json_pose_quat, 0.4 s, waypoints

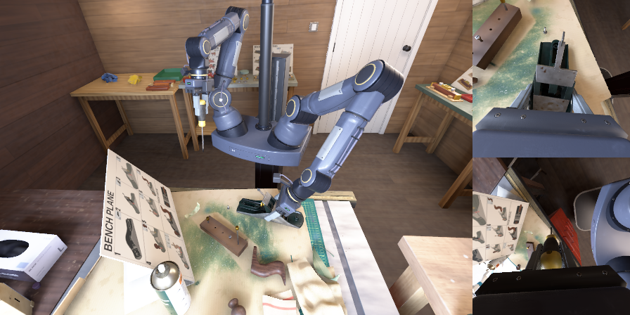R 299 -139 316, 24 6 -97, -96 14 -23, 32. L 416 198 30, 6 -57 -82, -99 -10 0, 70. Base. Camera 939 345 670, -71 -38 -59, -44 90 -5
{"right": {"position": [0.299, -0.139, 0.316], "rotation": [0.113, -0.651, 0.748, -0.057], "gripper": 0.032}, "left": {"position": [0.416, 0.198, 0.030], "rotation": [0.201, 0.708, -0.638, 0.225], "gripper": 0.070}, "base": [0.000, 0.000, 0.000]}

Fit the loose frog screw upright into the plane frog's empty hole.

{"right": {"position": [0.298, -0.139, 0.317], "gripper": 0.000}, "left": {"position": [0.416, 0.197, 0.030], "rotation": [0.202, 0.708, -0.638, 0.225], "gripper": 0.084}}
